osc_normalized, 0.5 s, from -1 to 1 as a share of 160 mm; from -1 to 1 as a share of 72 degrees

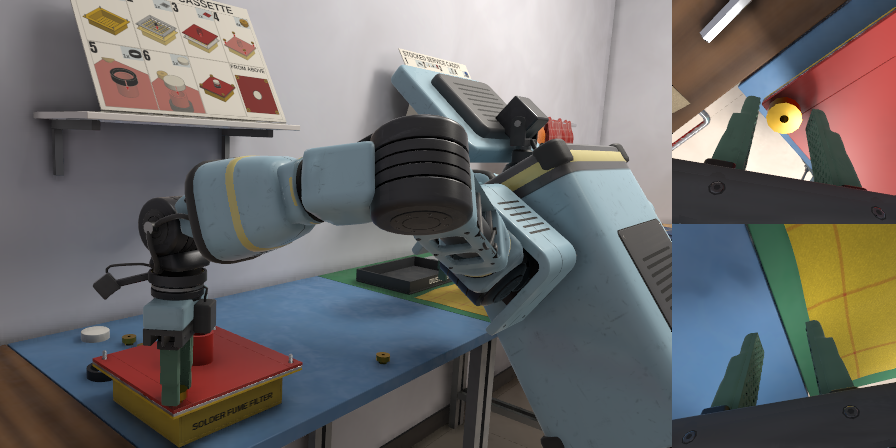R 397 -199 91, 0 -1 -100, -9 -100 1, 35. L 292 634 93, 0 1 -100, 65 -76 -1, 39. Base. Camera -293 997 410, 66 -74 -15, -74 -67 4

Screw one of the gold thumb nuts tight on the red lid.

[0.000, 0.000, 0.000, 0.000, 0.000, 0.000, 0.36, 0.004, 0.000, 0.001, 0.000, 0.000, -0.005, 0.37, 0.000, 0.000, 0.000]
